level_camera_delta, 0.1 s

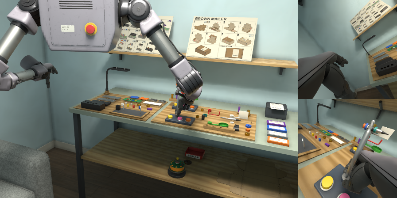R 184 546 1445, -32 95 5, 7 -3 100, 16, tips 12 31 124, 22 62 125, 5 62 125, -12 43 56, -28 40 51. L -552 347 1436, 3 86 50, -5 50 -86, 96, tips 15 12 123, 26 -105 124, 5 -106 125, -16 -106 122, -40 -102 103. Base. Camera 1377, 1 30 95, 100 -2 0

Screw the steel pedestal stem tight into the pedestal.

R499501500500522500484t513530488i499484494m500487494r500500500l500499501 L500500500t500500500m500500500l500500500 B500500500
